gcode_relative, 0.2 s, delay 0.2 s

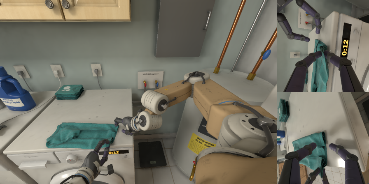R 429 -273 41, 71 9 -69, -63 -34 -70, 32, tips 0 -25 146, 0 24 146. L 405 -178 25, 52 -78 -35, -37 16 -92, 0, tips 0 8 147, 0 -9 148. Base. Head -45 31. Camera 89 -65 499, 60 -60 -52, -70 -71 0

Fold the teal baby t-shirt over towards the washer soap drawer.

T1 G91 G1 X1.2 Y1.7 Z-1.2 A0.2 B-0.1 C0.3 S32.6
T2 G91 G1 X1.7 Y0.0 Z6.4 A-1.9 B2.0 C-0.5 S0.0
